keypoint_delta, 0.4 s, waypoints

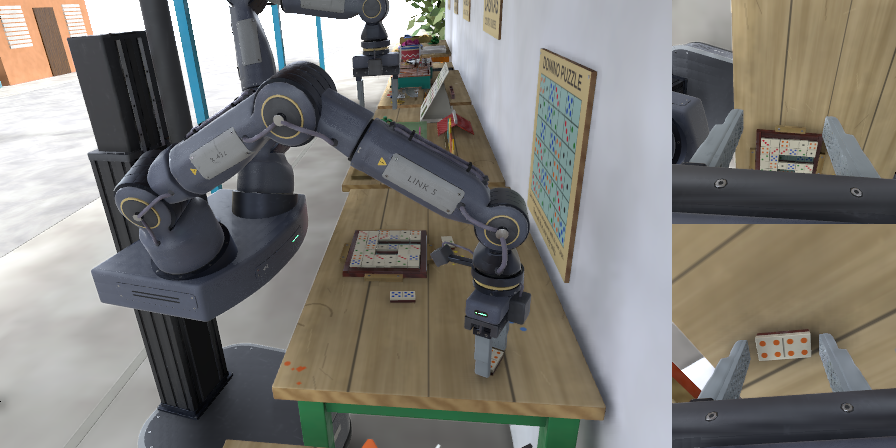R 196 499 593, -1 100 0, 58 0 81, 61. L 87 237 1236, 0 100 0, 99 0 -17, 70. Base. Camera 518, -3 41 91, 100 8 0

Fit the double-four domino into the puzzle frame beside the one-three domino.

R499500499522501532479500472 B500500500
